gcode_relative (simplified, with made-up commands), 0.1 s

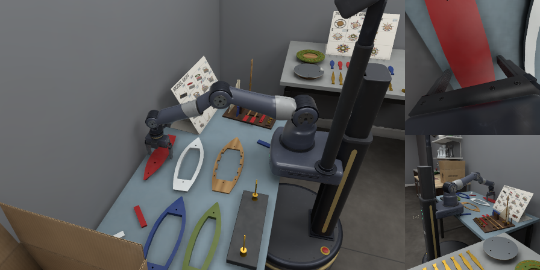R 718 119 755, 0 0 -100, -100 6 0, 110. Base. Camera 182 1120 1788, 22 -74 -64, -97 -26 -4

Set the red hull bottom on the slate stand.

G91 G1 X0.2 Y-0.3 Z0.2 A0.0 B0.0 C0.0 S70.0
